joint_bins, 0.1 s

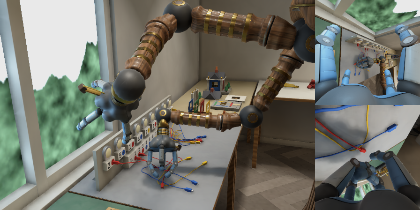R joints -39 28 28 70 27 -97 -91, 634 173 62, -19 62 -76, -23 73 64, 0, tips 0 18 152, 23 0 179, 0 -24 110, -22 0 179. L joints -5 103 112 104 -61 -114 57, 704 455 439, 61 -61 -51, 56 -13 82, 195, tips 0 110 179, 110 0 179, 0 -110 179, -110 0 179. Torso joints 423. Base. Camera 186 1276 747, 37 -88 -29, -93 -38 -3

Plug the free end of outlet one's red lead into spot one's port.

128 128 128 128 128 128 128 0 128 128 130 128 128 128 128 128 128 128 128 128 128 128 128 128 128 128 128 255 128 128 128 128 128 128 128 128 128 128 128 128 128 128 128 128
